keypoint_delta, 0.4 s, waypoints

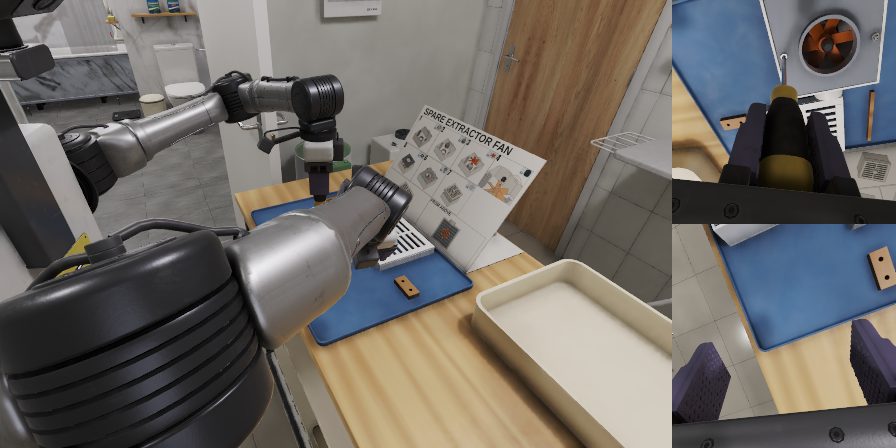R 29 395 480, -12 86 49, 97 0 23, 94. L -32 365 664, 0 100 0, -3 0 100, 29. Base. Camera 598, 0 57 82, 100 -1 0

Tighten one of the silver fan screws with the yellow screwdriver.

R499500500 L500494500499500472501500529 B500500500
